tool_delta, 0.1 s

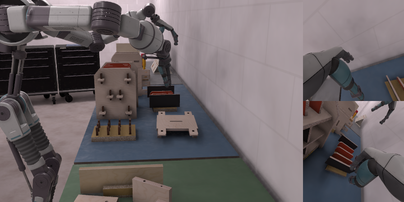R 86 378 1760, 19 98 -2, 14 -1 99, 21, tips 22 37 153, 33 79 155, 9 78 154. L 102 186 2205, 0 100 0, -96 0 -29, 119, tips 22 14 152, 33 -129 154, 9 -130 154. Base. Camera 565, 0 26 96, 100 1 0

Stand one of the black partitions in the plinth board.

R520544525498499485501t500500500i500500500m500500500 L500500500500500500500t500500500i500500500m499500500 B500500500
